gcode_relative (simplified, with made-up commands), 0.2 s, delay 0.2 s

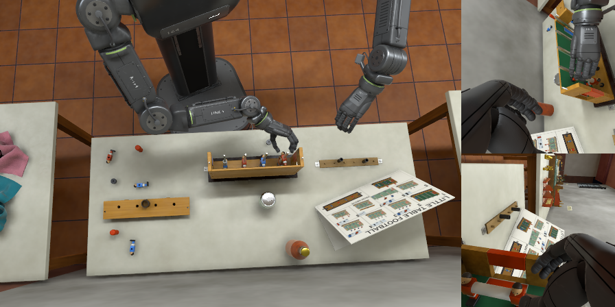R 484 150 810, 77 -13 -63, 27 95 14, 30, tips 13 19 104, 17 61 105, 3 64 105, -10 63 103, -23 64 92. L 502 320 989, 33 9 -94, -26 97 0, 50, tips 12 -8 104, 17 -71 105, 4 -71 105, -10 -71 102, -23 -73 92. Base. Camera 658 -115 1946, -20 8 -98, 39 92 0

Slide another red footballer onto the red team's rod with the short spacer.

T1 G91 G1 X7.2 Y-1.8 Z-5.8 A0.0 B0.0 C0.0 S33.7
T2 G91 G1 X0.0 Y0.0 Z0.0 A0.0 B0.0 C0.0 S50.9
